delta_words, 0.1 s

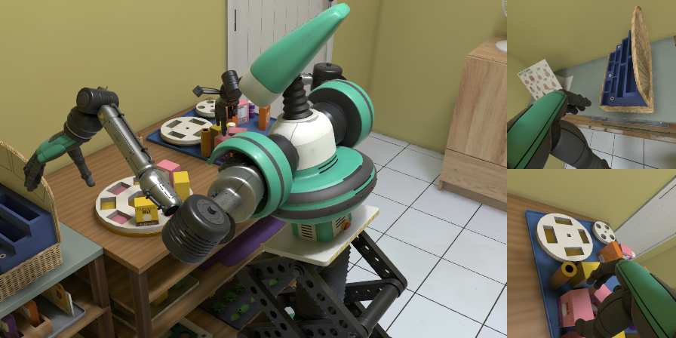R -87 861 1695, 0 100 0, -19 0 98, 56, tips 15 11 124, 24 82 125, 6 83 125, -10 40 66, -22 39 60. L -398 665 1039, 1 100 -1, 100 -1 -2, 96, tips 15 12 123, 21 -106 124, 4 -106 125, -13 -107 122, -28 -104 102. Base. Camera 1753, 1 52 86, 100 -2 0

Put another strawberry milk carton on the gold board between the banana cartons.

R right 29 down 3 away 35 cw 8 open 1t500500500i500500500m500500500r500500500l500500500 L right 0 B500500500
